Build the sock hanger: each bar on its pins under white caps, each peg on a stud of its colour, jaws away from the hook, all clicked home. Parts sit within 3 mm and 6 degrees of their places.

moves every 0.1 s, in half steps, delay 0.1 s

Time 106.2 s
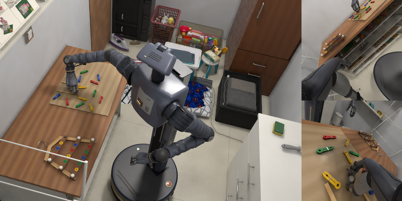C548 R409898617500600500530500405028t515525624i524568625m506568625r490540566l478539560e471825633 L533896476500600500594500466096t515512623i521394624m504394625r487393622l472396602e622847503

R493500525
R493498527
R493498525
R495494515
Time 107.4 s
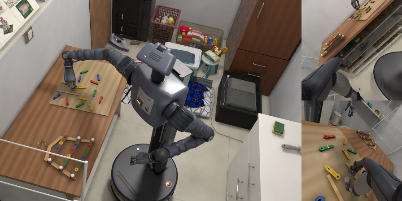C548 R405893621500600500527500404028t515525624i524568625m506568625r490540566l478539560e468822633 L533896476500600500594500466096t515512623i521394624m504394625r487393622l472396602e622847503

hold
R501508498500494500500t500504500i500497500m500496500
R499516497499490502500t500505500i500496500m500495500
R499522497499492502500i500496500m500495500
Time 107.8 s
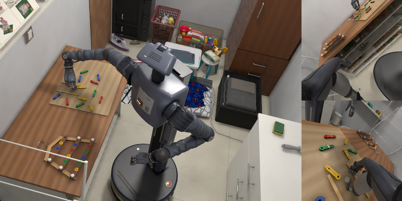C548 R405895621500600500531500405023t515528624i524566625m506565625r490540566l478539560e467823633 L533896476500600500594500466096t515512623i521394624m504394625r487393622l472396602e622847503

R501526498500496500500t500504500i500496500m500495500
R501522498t500504500i500496500m500495500
R500514500i500496500m500495500
R500508500t500499500i500496500m500499500e496496501
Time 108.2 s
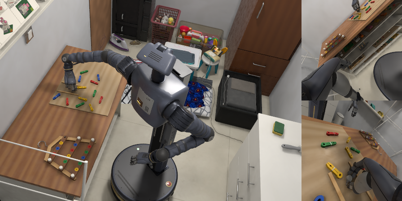C548 R405899621500600500532500405014t515531625i524562625m506560626r490540566l478539560e466825631 L533896476500600500594500466096t515512623i521394624m504394625r487393622l472396602e622847503

R500504500t500503499i499499500m500499499
Rt500508498i499497499m500497498r500500499l500501499
Rt501514496i499496498m500494497r500500497l501500497
Rt501515496i499494498l501501497
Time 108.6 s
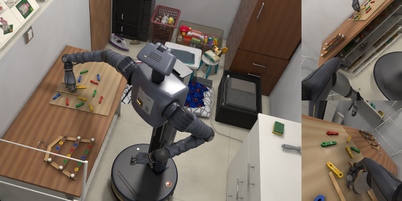C548 R405899621500600500532500405013t515532624i524561625m506559625r490540565l478539558e465824631 L533896476500600500594500466096t515512623i521394624m504394625r487393622l472396602e622847503

R500500500m500494498r500500497
R503490499t501514496r500500497l501501498
R501474496i499493498l500500498
R501452485t501513496r500500497l500500498
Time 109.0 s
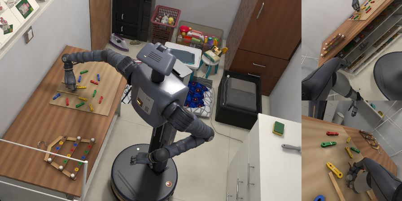C548 R405897621500600500532500405012t515533624i524561625m506559625r490540561l479540555e466823632 L533896476500600500594500466096t515512623i521394624m504394625r487393622l472396602e622847503

R501438466
R503452436500504500500r500501497l500501498
R504474410498506499500
R503490399498506499500
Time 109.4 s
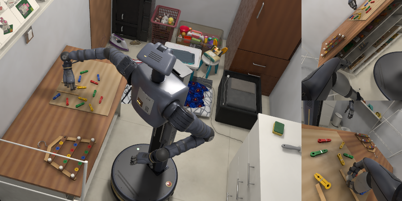C548 R406887608500600500530500405012t515533624i524561625m506559625r490541558l478541553e471822635 L533896476500600500594500466096t515512623i521394624m504394625r487393622l472396602e622847503

R503498395500506500500r500501498l500501498e498508495
R503500395498506499500
R503498395498506499500
R503500395498506499500r499501499
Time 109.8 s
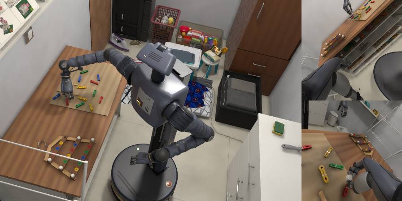C548 R407887585500600500526500403012t515533624i524561625m506559625r490542556l478542551e469824633 L533896476500600500594500466096t515512623i521394624m504394625r487393622l472396602e622847503

R503500395498506499500
R505500396500506500500
R504500398499506502500
R502500397497506501500
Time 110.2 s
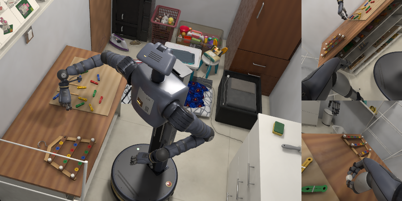C548 R408887562500600500522500402012t515533624i524561625m506559625r490542556l478542551e463827628 L533896476500600500594500466096t515512623i521394624m504394625r487393622l472396602e622847503

R502500397498506499500
R502500397500506500500
R503500395500506500500
R503500395498506499500
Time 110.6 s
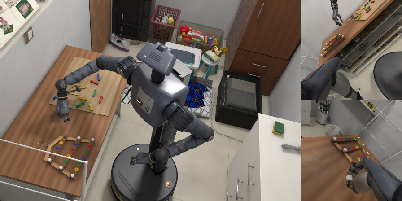C548 R409887539500600501517501401012t515533624i524561625m506559625r490542556l478542551e455833618 L533896476500600500594500466096t515512623i521394624m504394625r487393622l472396602e622847503

R504500398497506501500
R502508408499506502500
R502518422
R501524454498502499500
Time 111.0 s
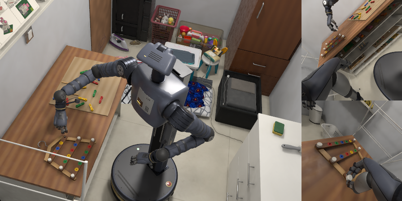C548 R410889518500600501514501401012t515533624i524561625m506559625r490542556l478542551e451841605 L533896476500600500594500466096t515512623i521394624m504394625r487393622l472396602e622847503

R501524484
R501516498
hold
hold
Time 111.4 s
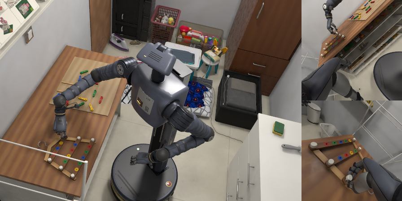C548 R410892516500600500513500401012t515533624i524561625m506559625r490542556l478542551e451843602 L533896476500600500594500466096t515512623i521394624m504394625r487393622l472396602e622847503

hold
R499502502
R497504503501500503500
R497508501
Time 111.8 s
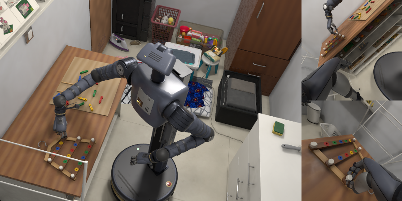C548 R410893516500600500513500401012t515533624i524561625m506559625r490542556l478542551e451843602 L533896476500600500594500466096t515512623i521394624m504394625r487393622l472396602e622847503

R500510500
R501512498
R500512500
hold
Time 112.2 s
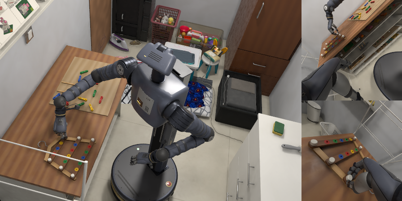C548 R410895516499600500513500401012t515533624i524561625m506559625r490542556l478542551e452844602 L533896476500600500594500466096t515512623i521394624m504394625r487393622l472396602e622847503

hold
Rt501509497i498494498m500495498
R500500500t500503499i499498499m500498499
Rt500499500i500501500m500501500
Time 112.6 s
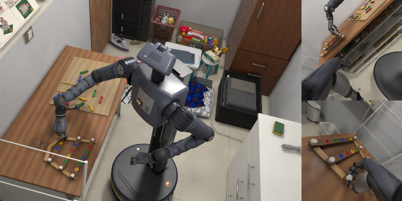C548 R410895516499600500513500401013t515533624i524561625m506559625r490542556l478542551e452844602 L533896476500600500594500466096t515512623i521394624m504394625r487393622l472396602e622847503

R500498500t500498500i501502500m500502500
R500490500t500497500i501503500m500504500
R500480500t500496500i500504500m500504500
R500476500t500497500m500504500
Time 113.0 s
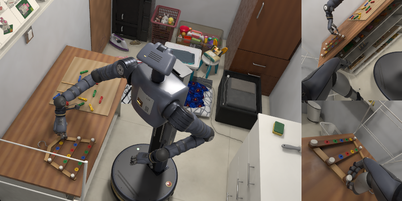C548 R410893516499600500513500401020t515529624i525565625m506563625r490542556l478542551e451843602 L533896476500600500594500466096t515512623i521394624m504394625r487393622l472396602e622847503

R500478500m500503500r500498503l500500503
R500486500m500502500r500498506l500499504
R500496500r500499505l501498506
Ri499500500r500500503l501499503
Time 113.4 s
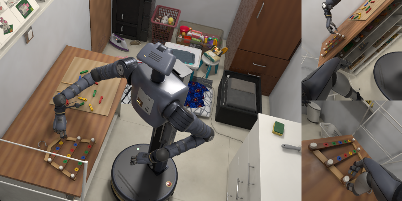C548 R410890516499600500513500401024t515528624i524567625m506566625r490541561l478541555e451842603 L533896476500600500594500466096t515512623i521394624m504394625r487393622l472396602e622847503

Rr500500502
Rt500504500i500496500m500496500r500499505l501499503
R500500500500502500500i500495500m500495500
R500500500500506500500t500504500i500495500m500495500r500500503
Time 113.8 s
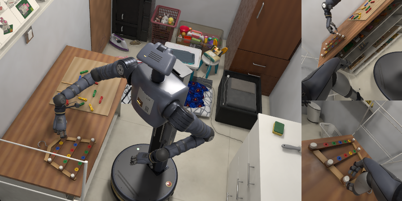C548 R410890516499600500512500401018t515530624i524564625m506563625r490540565l479539559e451842603 L533896476500600500594500466096t515512623i521394624m504394625r487393622l472396602e622847503

R502500501501514498500t500504500i500495500m500495500l500500501
R503500499500520500500i500495500m500495500
R501498498500526500500t500504500i500495500m500495500
R500500500498530499500t500504500i500495500m500494500
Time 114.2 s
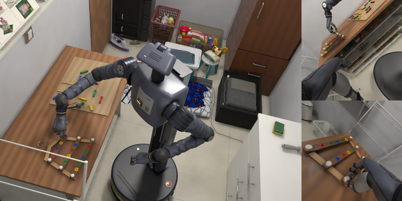C548 R410890516500600500498500400008t515534624i524558626m506557626r490540566l479539560e453843605 L533896476500600500594500466096t515512623i521394624m504394625r487393622l472396602e622847503

R500500500498528499500t500504500i500495500m500494500
R502500501500524500500t500504500i500494500m500495500
R500500500502518501500t499504500
R501500498500510500500t499504500
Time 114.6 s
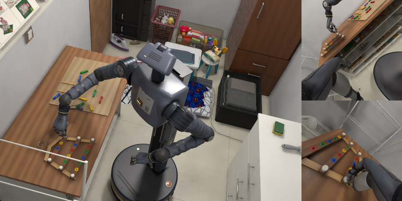C548 R410890516500600500480500402000t515539624i524552626m506551626r490540566l479539560e456844606 L533896476500600500594500466096t515512623i521394624m504394625r487393622l472396602e622847503

Rt500503500
Rt500504499i499497499m500497499r500500499l500500499
Rt501509497i498495498m500495497r500500497l500500497
Rt501507497i499496498l501500497
Rt500503499i500498499m500498499r500500497
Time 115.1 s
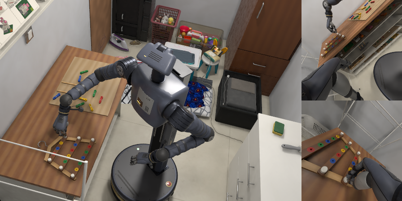C548 R410890516500600500478500402000t515542624i523550625m507550625r490540564l478539558e456844606 L533896476500600500594500466096t515512623i521394624m504394625r487393622l472396602e622847503

Rr500500497l501501498
R500504500
R499512502r500501498l500501498
R501520503502500501500
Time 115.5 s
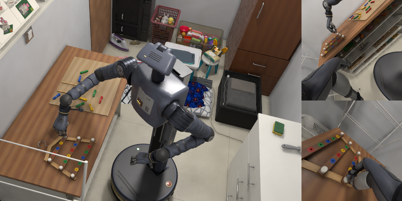C548 R410891516500600500478500402000t515541624i524550625m507550625r490540561l479540555e456844606 L533896476500600500594500466096t515512623i521394624m504394625r487393622l472396602e622847503

R503524503
R504530508503500499500
R506544513506500496500i499499500
R505550515t501509497i499497499m499497499
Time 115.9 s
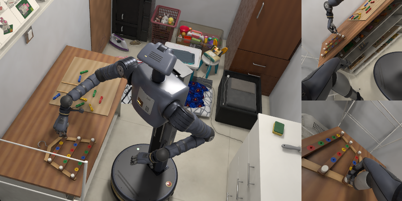C548 R410893516499600499478499402000t515541624i524549625m507549625r490541561l479540555e457845606 L533896476500600500594500466096t515512623i521394624m504394625r487393622l472396602e622847503

Rt502514495i498495498m499493497r500501498l500500499
Rt501508497i499497499m500496499
Rm500497499r500501499
Rl501500500
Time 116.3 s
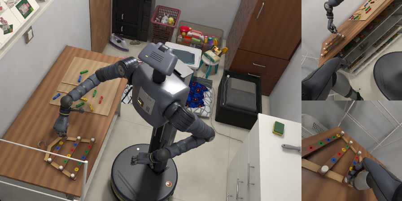C548 R410893515499600499478499402000t514540624i523548625m506548624r490542559l478540554e457845606 L534896476500600500594500466096t515512623i521394624m504394625r487393622l472396602e622847503

R504534512r500500501l501500501
R500510506505500498500
R503496503501500498500i500499499m499499499
R508486501500500500500t501509497i499498499m499498498
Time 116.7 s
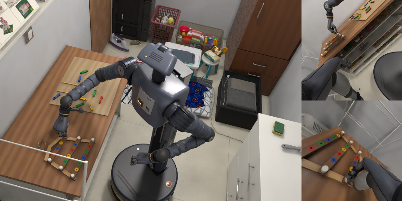C548 R410892516500600500478500402000t515540624i523548625m506548625r490542560l479540554e457845606 L533896476500600500594500466096t515512623i521394624m504394625r487393622l472396602e622847503

R530482498t501510497i499497499m499497498r500500499l500500499
R557488494t501511496i499496498m500496498r500500498
R572496493t501511496i499495498r500501498l500501498
R577500493t502512495i498494497m500495497r500501498e537514515
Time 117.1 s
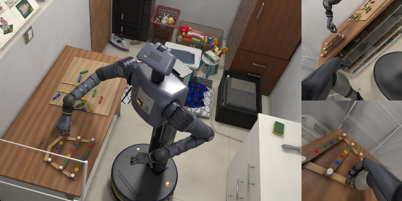C548 R419890515500600500478500403000t515542624i524549625m506549625r490542559l479540554e461845610 L533896476500600500594500465096t515512623i521394624m504394625r487393622l472396602e622847503

R566506493t502512495r500501498l500501498
R546514495t501503499i499498499m500498499r499501498l500501498
R526520498t500502500i500499500m500499500r499500499l500500499
R511524504503500499500t500502499i500499500m499500500r500499501l501499501
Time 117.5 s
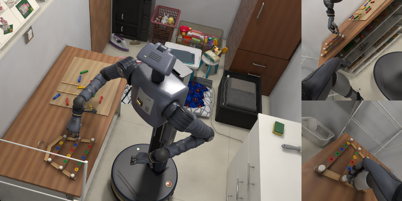C548 R431892514500600500478500403000t515542624i524550625m506549625r490543556l478542551e467847611 L533896476500600500594500466096t515512623i521394624m504394625r487393622l472396602e622847503

R504530508r500499503l501499503
R504544512506500496500l501499503
R505548517i500499500m500498500r500500502
R505548517t501507498i500498500m500497500
